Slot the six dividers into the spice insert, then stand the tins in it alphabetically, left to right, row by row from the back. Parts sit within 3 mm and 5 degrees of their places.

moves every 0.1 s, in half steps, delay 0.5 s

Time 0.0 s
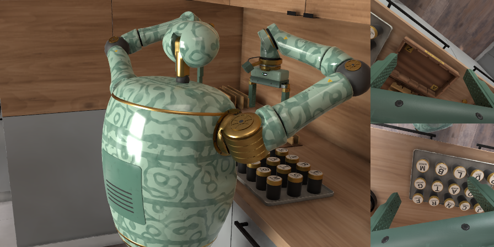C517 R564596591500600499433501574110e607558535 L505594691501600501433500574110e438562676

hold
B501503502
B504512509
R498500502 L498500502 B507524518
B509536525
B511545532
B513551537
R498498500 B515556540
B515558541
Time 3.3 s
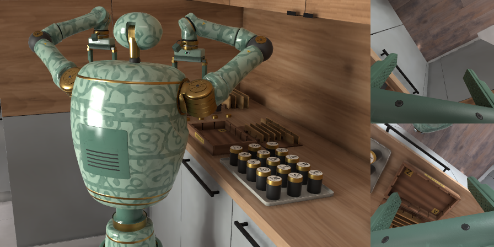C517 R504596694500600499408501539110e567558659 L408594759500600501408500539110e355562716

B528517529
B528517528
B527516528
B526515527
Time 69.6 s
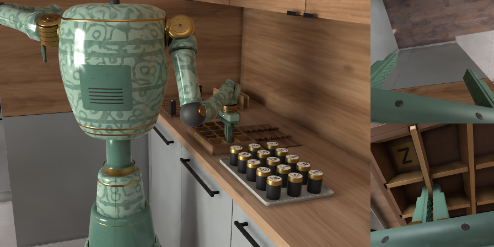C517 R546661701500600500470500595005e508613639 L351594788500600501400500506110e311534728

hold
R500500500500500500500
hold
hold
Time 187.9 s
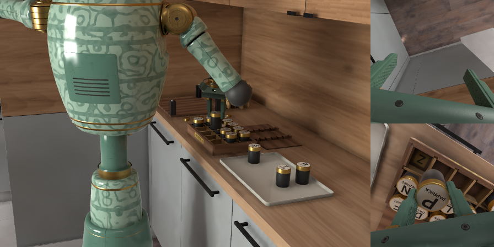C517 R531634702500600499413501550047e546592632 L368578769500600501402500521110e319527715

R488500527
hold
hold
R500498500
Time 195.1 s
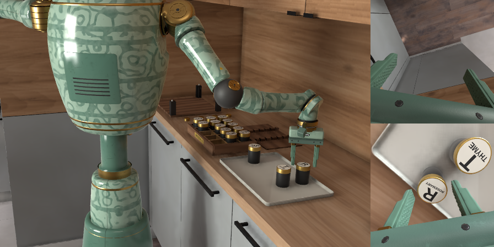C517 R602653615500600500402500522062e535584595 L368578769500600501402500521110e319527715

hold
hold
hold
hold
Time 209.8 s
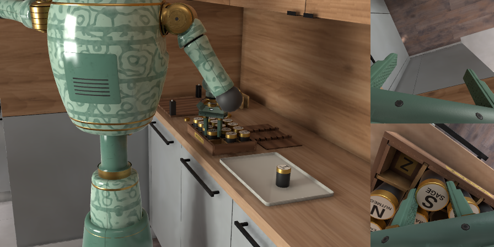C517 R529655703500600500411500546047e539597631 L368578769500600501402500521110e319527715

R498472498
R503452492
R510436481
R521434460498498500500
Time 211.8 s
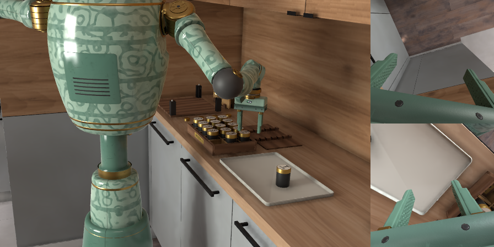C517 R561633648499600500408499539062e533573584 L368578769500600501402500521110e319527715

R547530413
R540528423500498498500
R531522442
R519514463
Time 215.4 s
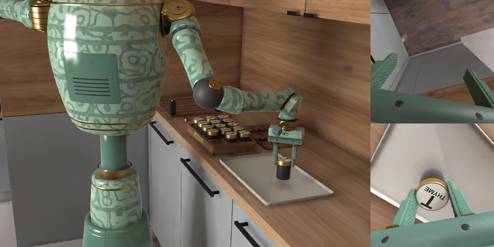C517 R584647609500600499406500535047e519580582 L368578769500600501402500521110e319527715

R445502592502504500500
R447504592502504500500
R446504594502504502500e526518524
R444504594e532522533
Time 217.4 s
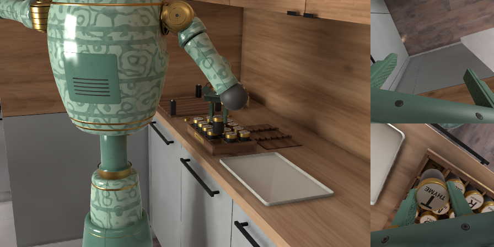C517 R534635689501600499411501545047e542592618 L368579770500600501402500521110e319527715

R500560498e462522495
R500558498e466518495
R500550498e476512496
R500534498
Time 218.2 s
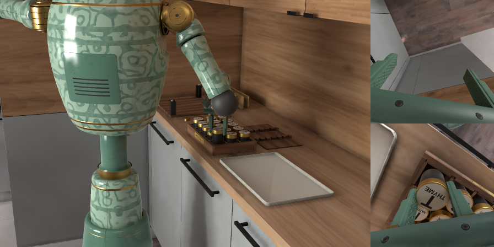C517 R534650689500600499411500545047e533597617 L368578769500600501402500521110e319527715

hold
R500500500
hold
hold
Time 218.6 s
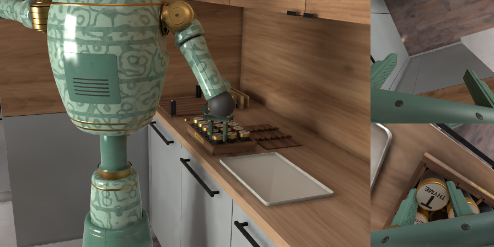C517 R534655689500600500411500545047e532598617 L368578769500600501402500521110e319527715

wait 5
R500500500500500500515
hold
hold
hold
R500496500
R500482500
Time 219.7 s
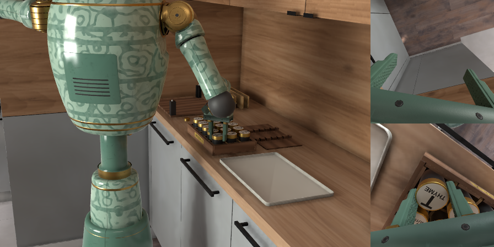C517 R534654689500600500411500545047e532598617 L368578769500600501402500521110e319527715

R500462500
R498436498
R500416500
R500408500
R500412500
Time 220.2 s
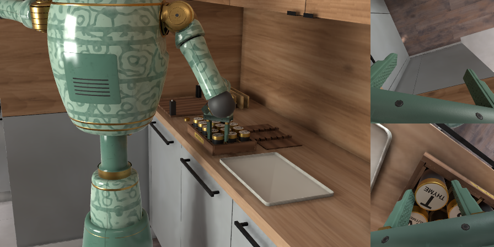C517 R534654689500600500411500545062e532598617 L368578769500600501402500521110e319527715

R500432500
R500454500e539470511
R500476500
hold
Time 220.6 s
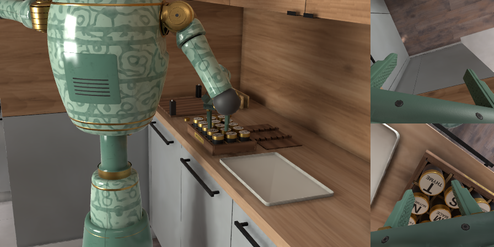C517 R534641689501600500411500545062e537595617 L368578769500600501402500521110e319527715

hold
hold
hold
hold
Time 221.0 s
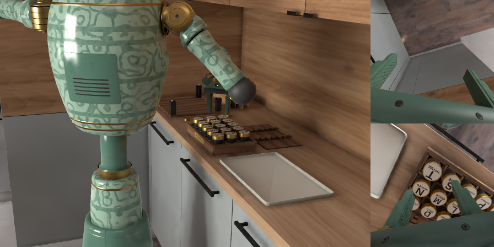C517 R534626689501600500411501545062e549587620 L368578769500600501402500521110e319527715

hold
hold
hold
hold
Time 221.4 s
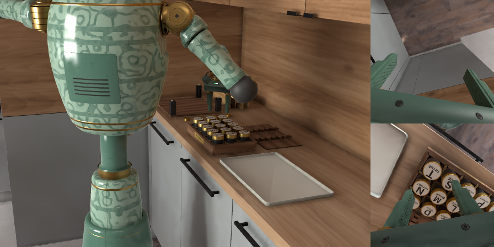C517 R534625689500600499411501545062e549586621 L368578769500600501402500521110e319527715

hold
hold
hold
hold
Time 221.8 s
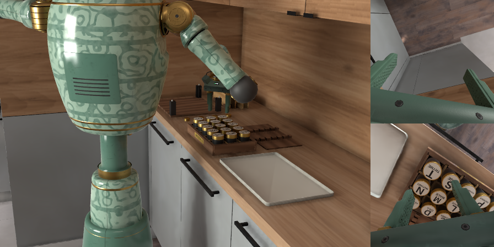C517 R534625689500600499411501545062e550586621 L368578769500600501402500521110e319527715

done
